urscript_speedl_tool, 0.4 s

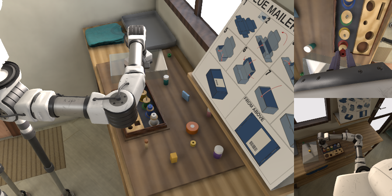R -54 776 889, 0 100 1, -80 0 -60, 19. Base. Camera 877, -2 71 70, 100 3 0

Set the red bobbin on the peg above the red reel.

speedl(in_tool([-0.002, -0.001, 0.002, 0.00, 0.00, 0.00]), a=5)
rq_move(220)
set_base([0.000, 0.000, 0.000])
